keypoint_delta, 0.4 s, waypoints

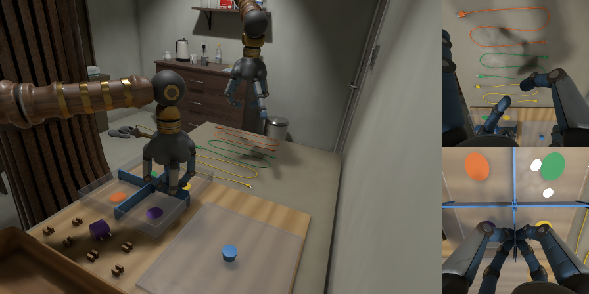R -110 435 591, 1 100 0, 95 0 32, 4, tips 0 -13 172, 11 0 172, 1 10 172, -11 -2 172. L 111 290 925, 0 100 0, 95 0 32, 32, tips 0 26 163, 146 0 157, 0 -26 162, -146 0 157. Base. Camera 483, 3 45 89, 100 -7 0

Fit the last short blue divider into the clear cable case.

R500517500503500501495500498t501511493i473497478m498471476r525514480 L500500500504500502496500499t500500499i500500500m500500500r500500501 B500500500
